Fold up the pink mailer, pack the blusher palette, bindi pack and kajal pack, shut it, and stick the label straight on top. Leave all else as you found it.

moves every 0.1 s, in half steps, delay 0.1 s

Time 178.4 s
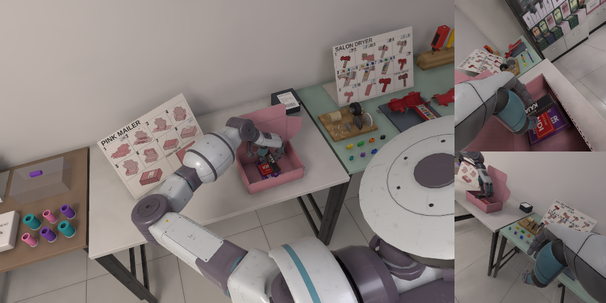C550 R683740425481598498448492585041t521527654i530589655m505589654e734653302 L515765457498600506405500468028t522466653i530418654m506417655e424704360

L496548509t502492498e509516504
L499540504e506514501
L500532502
L500526500
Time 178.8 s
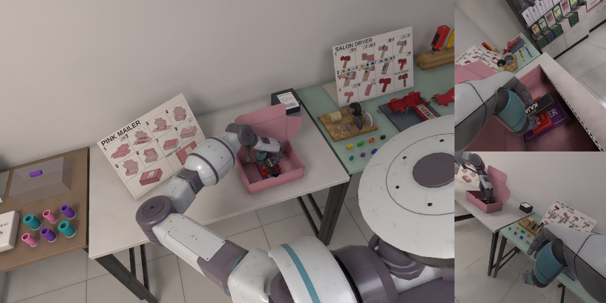C550 R682740425481598498448492585041t521527654i530589655m505589654e734653302 L513776460498600506405500468028t522466653i530418654m506417655e426707360

L500514500
hold
hold
R469502517497500505500t500498500i500502500m500502500 Lt501496499i500503499m500501499
R436502535492502510500 L498502500t501500500i500500501m500501500
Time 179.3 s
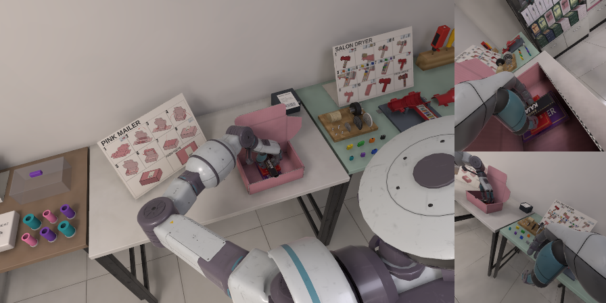C550 R682740425481598498448492585041t521527654i530589655m505589654e734653302 L514778460498600507405500468028t522466653i530418654m506417655e426709360

R405504552489502515500 Lt500501500i500499500m500499500
R389506561487502517500
R379506563485502518500 Lt500501500i500499500m500498500
R379506563486502519500 L500498500i500498500m500498500
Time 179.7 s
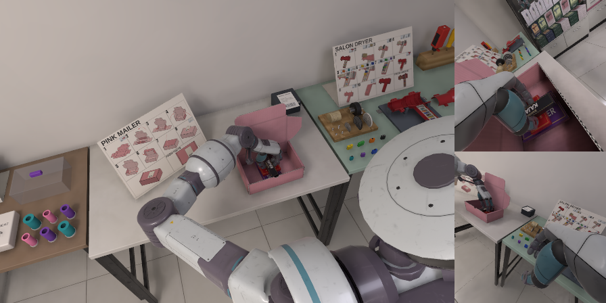C550 R664741434471595491449493586044t521526654i530590655m505591654e735655319 L514778460498600507405500468030t522468653i530417654m506417655e426709360

R379506563488502519500 L500472500t500505500i500494500m500495500
R379504563488502519500 L500440498500498500500t499507500i500492500m500494500
R379504563488502519500 L497412488500490500500t499505500i500495500
R378506562488504519500 L496410474498478498500e467450481
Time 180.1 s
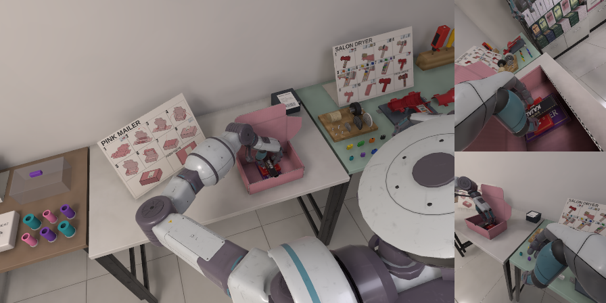C550 R641742446460590482451495587044t521526654i530591655m505591654e733663345 L514774460498600507405500468037t522471653i530413654m506413655e425707360

R378506562488504519500 L494412462495464497500
R380506561488504519500 L491418451495452497500
R381508563488502519500 L490424447495446495500
R381508563488504519500e443548603 L491424451495446495500
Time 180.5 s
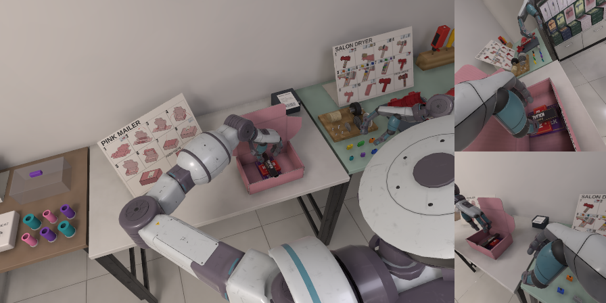C550 R611743460446580473453498588044t521526654i530591655m505591654e726675369 L512754452497600504416500445044t522474653i530410654m506409655e417696353

R387508566490506519500e439544595 L492422463495446497500
R396506568490510521500e440540583 L492418475498444498500
R406510568492512520500e442540572 L495418487498444498500
R413508568492516520500 L495414497498446500500
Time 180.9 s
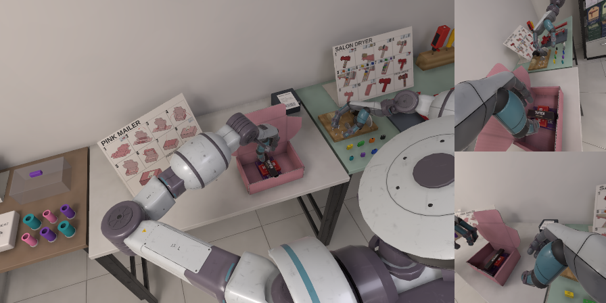C550 R589743472436570468455500589044t521526654i530591655m505591654e713685389 L511739444499600501440501420044t522474653i530410654m506409655e411689346

R417508567492516520500 L497412503498446500500
R420508567495516522500 L497412507498446500500
R431508558496516517500 L496422521498448502500
R447506547497514513500 L499432541498452502500e533458558
